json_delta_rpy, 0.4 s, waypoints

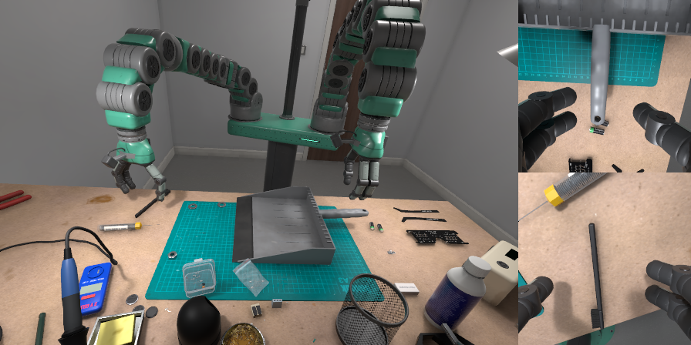R 822 -267 853, 0 -2 -100, -6 -100 2, 79, tips 0 -54 146, 12 43 144, -12 43 144. L 731 257 927, 0 0 -100, -96 -27 0, 48, tips 0 33 146, 12 -32 147, -12 -32 147. Camera 1266 128 1214, -86 -17 -48, -23 97 7

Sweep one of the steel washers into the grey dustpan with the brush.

{"right": {"position": {"x": 21.6, "y": 7.5, "z": -2.7}, "rotation": {"roll": 0.3, "pitch": -0.6, "yaw": 0.2}, "grip": 0.37, "thumb": {"thumb_x": 0.0, "thumb_y": 15.3, "thumb_z": -9.1}, "index": {"index_x": 0.0, "index_y": -18.9, "index_z": -13.9}, "middle": {"middle_x": 0.0, "middle_y": -18.9, "middle_z": -13.9}}, "left": {"position": {"x": 0.1, "y": -0.5, "z": 0.0}, "rotation": {"roll": 0.0, "pitch": 0.1, "yaw": 0.0}, "thumb": {"thumb_x": 0.0, "thumb_y": 0.3, "thumb_z": 0.3}, "index": {"index_x": 0.0, "index_y": -0.4, "index_z": 0.1}, "middle": {"middle_x": 0.0, "middle_y": -0.4, "middle_z": 0.1}}}
